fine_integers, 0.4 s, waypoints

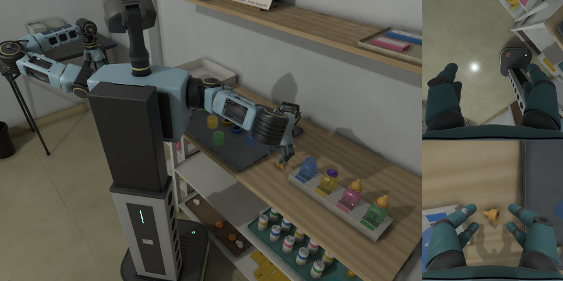R 151 -515 74, -4 4 -100, 77 64 0, 52, tips 19 -34 131, 19 34 131, -19 34 131, -19 -34 131. L 328 341 289, 0 0 -100, 0 -100 0, 112, tips 19 66 131, 19 -66 131, -19 -66 131, -19 66 131. Base. Camera -808 -388 893, 77 13 -62, 17 -99 0
15058,-51523,7436,-13147,-27962,-347,5185,1874,-3407,13097,1857,3398,13085,-1857,3383,13089,-1857,-3400,13087,32841,34133,28927,31405,-7,-20,11170,1856,6607,13105,1857,-6612,13102,-1857,-6611,13102,-1857,6609,13103,0,0,0

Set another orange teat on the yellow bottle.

15010,-52730,7845,-19488,-23644,-1020,5219,1874,-3430,13099,1857,3438,13088,-1857,3363,13104,-1857,-3442,13092,32838,34119,28938,31405,-6,-19,11170,1856,6607,13105,1857,-6612,13102,-1857,-6611,13102,-1857,6609,13104,-18,-14,1
